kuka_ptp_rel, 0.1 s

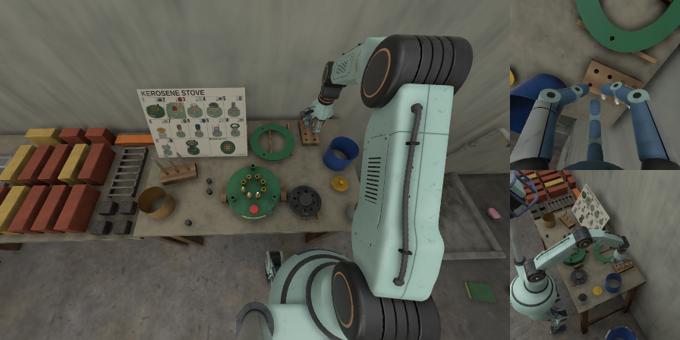R joints 5 45 79 2 50 -1, 581 -51 116, -1 1 -100, 100 -9 -1, 21, tips 0 -19 146, 16 9 146, -16 10 147. Torso joints 294. Base. Head 0 62. Camera 35 210 747, 46 0 -89, 0 -100 0

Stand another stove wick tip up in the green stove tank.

PTP_REL {A1 0.62, A2 2.18, A3 -3.40, A4 0.06, A5 1.23, A6 -0.63}
GRIP(21.9)
